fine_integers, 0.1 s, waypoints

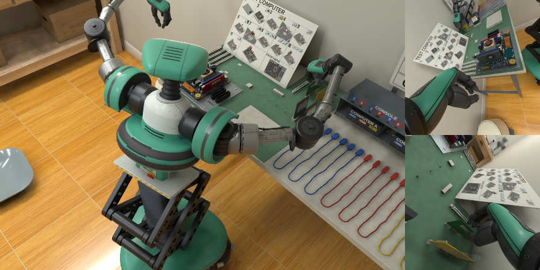R 673 -331 932, 35 -3 -94, 24 97 6, 16, tips 15 31 125, 24 62 126, 6 62 125, -10 40 66, -21 39 59. L 544 403 1023, 0 1 -100, -26 97 1, 6, tips 15 -37 125, 23 -57 126, 6 -57 125, -10 -40 66, -21 -39 60. Base. Camera -629 -651 1964, 55 39 -74, 57 -82 -1
67322,-33066,93212,3562,27610,177,1600,1518,3141,12451,2398,6238,12557,633,6245,12525,-1003,4015,6588,-2140,3917,5941,54371,40263,102306,-4091,31120,97,551,1511,-3659,12481,2343,-5709,12564,640,-5710,12516,-1001,-3977,6601,-2114,-3868,5968,0,0,0

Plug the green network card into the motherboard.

67355,-33065,92664,3438,27664,91,1605,1514,3080,12487,2418,6187,12558,637,6262,12532,-1009,4026,6635,-2133,3926,6010,54272,40295,102287,-4092,31119,96,637,1517,-3649,12482,2340,-5706,12565,643,-5767,12585,-1001,-3965,6568,-2086,-3868,5977,30,-25,6
